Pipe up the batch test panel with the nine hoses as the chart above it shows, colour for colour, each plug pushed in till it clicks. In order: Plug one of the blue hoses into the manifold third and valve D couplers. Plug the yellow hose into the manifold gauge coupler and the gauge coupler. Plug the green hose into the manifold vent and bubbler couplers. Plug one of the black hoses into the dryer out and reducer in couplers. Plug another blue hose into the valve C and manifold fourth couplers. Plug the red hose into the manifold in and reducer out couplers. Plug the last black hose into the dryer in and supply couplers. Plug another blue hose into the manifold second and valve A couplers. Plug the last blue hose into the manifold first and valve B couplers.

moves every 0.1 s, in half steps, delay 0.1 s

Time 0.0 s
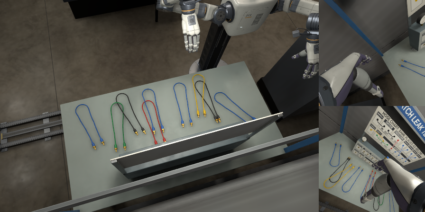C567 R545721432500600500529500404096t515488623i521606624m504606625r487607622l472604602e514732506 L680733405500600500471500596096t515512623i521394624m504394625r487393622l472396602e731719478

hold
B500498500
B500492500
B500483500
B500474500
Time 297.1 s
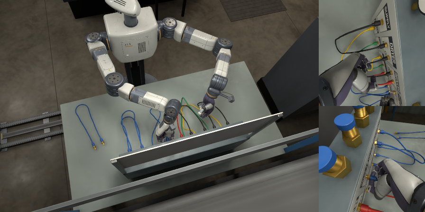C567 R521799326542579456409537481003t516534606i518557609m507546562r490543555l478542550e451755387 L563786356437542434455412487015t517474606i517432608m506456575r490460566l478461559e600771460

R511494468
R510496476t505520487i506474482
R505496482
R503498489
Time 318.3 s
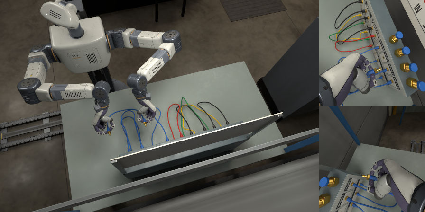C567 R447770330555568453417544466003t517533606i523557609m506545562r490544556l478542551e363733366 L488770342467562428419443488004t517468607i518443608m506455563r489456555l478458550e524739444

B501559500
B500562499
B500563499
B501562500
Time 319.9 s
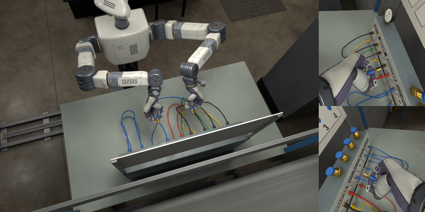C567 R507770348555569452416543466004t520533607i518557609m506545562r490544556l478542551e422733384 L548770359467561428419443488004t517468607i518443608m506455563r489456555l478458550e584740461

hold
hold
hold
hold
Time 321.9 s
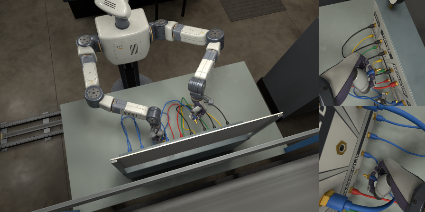C567 R517825334571567477430569483003t517534606i519557609m506545562r490544556l478542551e423769376 L554786353460570441424439478003t517468607i518443608m506455563r489456555l478458550e582745453

hold
R501500496t502516491i504481487
Rt502518490i505479486
Rt502520488i505477484
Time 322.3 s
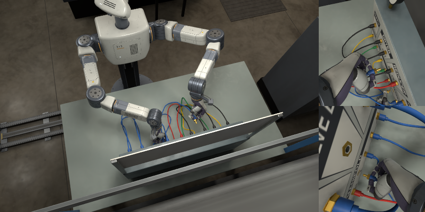C567 R518825333571567477430569483003t517533606i518557609m506545562r490544555l478542551e426769376 L554786353460570441424439478003t517468607i518443608m506455563r489456555l478458550e582745453

Rt503522487i506475482
hold
hold
Rt503522486
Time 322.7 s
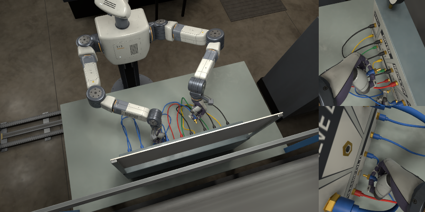C567 R518825332571567477430569483003t517534606i518557609m506545562r490544555l478542551e426769376 L554786353460570441424439478003t517468607i518443608m506455563r489456555l478458550e582745453

hold
L501502498
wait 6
R500498494502500499500
R499498490
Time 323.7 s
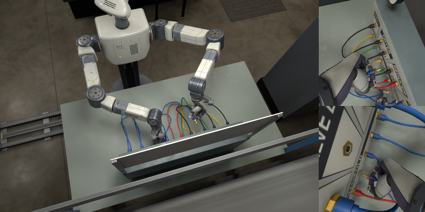C567 R518825332571567477430569483002t517534606i518557610m506545562r490544555l478542551e426769376 L554786353460570441424439478003t517468607i518443608m506455563r489456555l478458550e582745453

R498498486
R500496485499500498500
R499494484499502498500
R501498487t503520488i505477483
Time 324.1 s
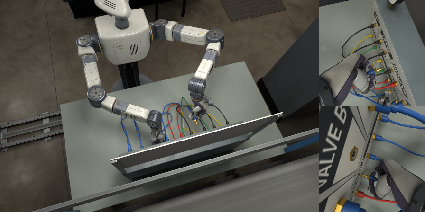C567 R518825330571566476430570484002t517534606i518557610m506545562r490544555l478542551e426770376 L554786353460570441424439478003t517468607i518443608m506455563r489456555l478458550e582745453

R502498491t502516491i504480487m500500499l501500500
R504498491t501511494i503484491l500501499
R503500489t502510495i503485492
R503500489t502512494i503484490
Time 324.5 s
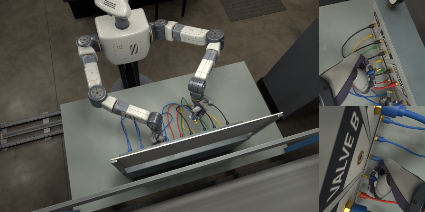C567 R518824328571566476430570485003t517534606i519558610m506545561r490544555l478543550e428770377 L554786353460570441424439478003t517468607i518443608m506455563r489456555l478458550e582745453

R503498489t502514492i504482488m500500501l501499501
Rt503516491i505480486
Rt503518489i505478484r500500501 Li502513493
Rt504520488i506476482
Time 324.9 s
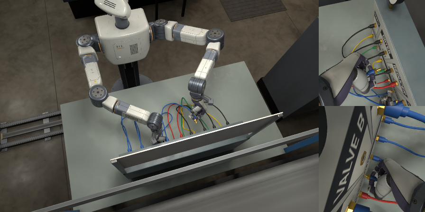C567 R518824327571566476430570485003t517534606i518557610m506545562r490544555l478542550e429770377 L554786353460570441424439478003t517468607i519443608m506455563r489456555l478458550e582745453

R501500496t503522487i506475481
R501500496498500501500
R502498491493506498500
R504498486487512498500t504522486
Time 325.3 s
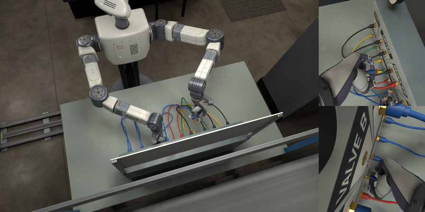C567 R519824326571566475430570485003t517534606i518557610m506545562r490544556l478542551e429770377 L554786353460570441424439478002t515467607i525444609m506455563r489456555l478458550e582745453

R507496479484516496500 Lt503493495i496511493
R507494473484514496500
R507494467489510497500
R508494464 L503504495
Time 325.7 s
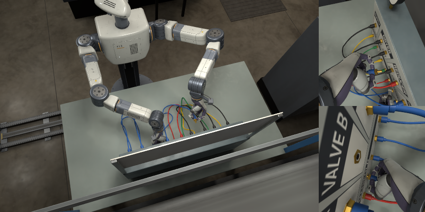C567 R519824324569561462430570485002t515535605i518558610m506546562r490544556l478542551e430770378 L554786354460570441424439478002t516467607i525444609m506455563r489456555l478458550e582745453

R504494472 Lt504493495i496512492
R503492474
R501496481
R499498490
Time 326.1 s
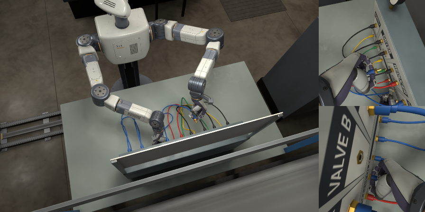C567 R520824324569561461430570485002t514536605i518559610m506546562r490544556l478542551e431770378 L554786354460570441424439478003t518467607i521443609m506455563r489456555l478458550e582745453

R499500496
R497500503
hold
R498500501
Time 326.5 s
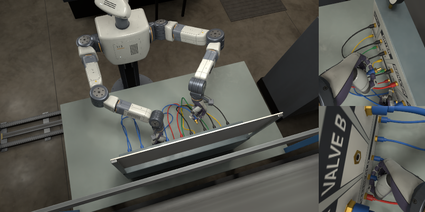C567 R519824324569560461430570484002t516535606i518558610m506546562r490544556l478542551e429769377 L555786353460570441424439478003t519467606i520443609m506455563r489456555l478458550e582745453

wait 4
Rt504520488i506475482
Rt503512493i504484488m500499504r500499502l501499502
Rt502499499i501499496m500499506r500498506l501498505
Rt501493501i499509497m500499508l501497506
Rt501491502i499510498r500499504l500499506
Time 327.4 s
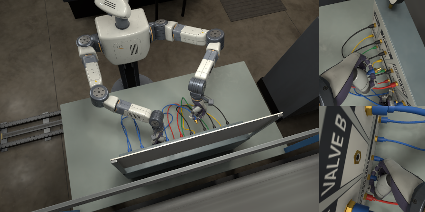C567 R519824324569561461430570484002t516534605i518559610m506544566r490542558l479541553e429769377 L555786353460570441424439478003t519467606i520443609m506455563r489456555l478458550e582745453

Rt501491503i499509499m500500504r500499504
Rt500496500i499506499m500500504r500499504l500500503
Rt500500499m500500505r500499505
Ri500503500m500500505r500500506
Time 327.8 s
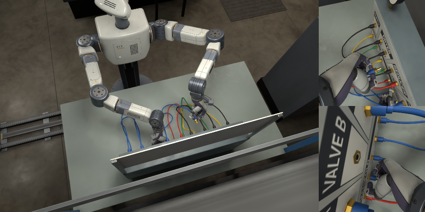C567 R519824324569561460430570485016t517525608i517568607m506544571r490541564l478539559e429769377 L554786353460570441424439478003t519467606i520443609m506455563r489456555l478458550e582745453

Rm500500506r500500505
R490500503i500501501m500500506
R465484525i500500501
R447462538r500500501
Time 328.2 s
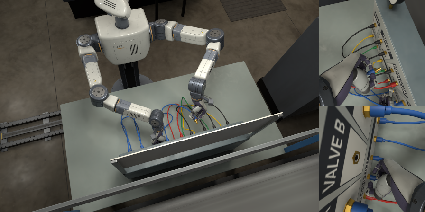C567 R518824325569561460430570485016t517526606i517570607m506543576r490540569l478539560e428769377 L554786353460570441424439478003t519467606i520443609m506455563r489456555l478458550e582745453

R450432527i499500501m500500498r500500499
R461410509m500500496r500500498 L486492502501500498500
R477396500 L460490491507500494500
R494398500i500499500r500500498 L435494475509502489500
